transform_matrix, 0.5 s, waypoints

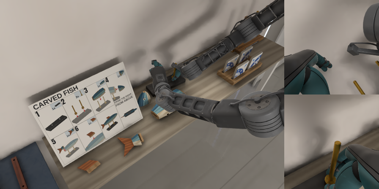R 539 -191 842, 42 -9 -90, -24 -97 -1, 17, tips 14 32 124, 23 64 125, 6 64 125, -10 43 56. L 628 -48 977, 25 -66 -70, -24 66 -71, 96, tips 15 12 123, 24 -106 124, 6 -106 125, -10 -40 66. Base. Camera 588 732 1716, 9 -66 -75, -99 -14 0
right matrix: 0.878 -0.237 0.415 0.539 -0.217 -0.972 -0.095 -0.191 0.426 -0.007 -0.905 0.842; gripper: 0.017; thumb: 0.014 0.032 0.124; index: 0.023 0.064 0.125; middle: 0.006 0.064 0.125; ring: -0.010 0.043 0.056
left matrix: -0.937 -0.245 0.248 0.628 -0.349 0.661 -0.665 -0.048 -0.001 -0.710 -0.705 0.977; gripper: 0.096; thumb: 0.015 0.012 0.123; index: 0.024 -0.106 0.124; middle: 0.006 -0.106 0.125; ring: -0.010 -0.040 0.066
base: 0.000 0.000 0.000

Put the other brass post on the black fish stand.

right matrix: 0.858 0.319 0.402 0.538 0.291 -0.948 0.132 -0.191 0.423 0.004 -0.906 0.842; gripper: 0.031; thumb: 0.014 0.024 0.124; index: 0.024 0.070 0.125; middle: 0.006 0.071 0.125; ring: -0.010 0.042 0.060
left matrix: -0.937 -0.245 0.248 0.628 -0.349 0.660 -0.665 -0.049 -0.001 -0.710 -0.704 0.976; middle: 0.006 -0.107 0.125
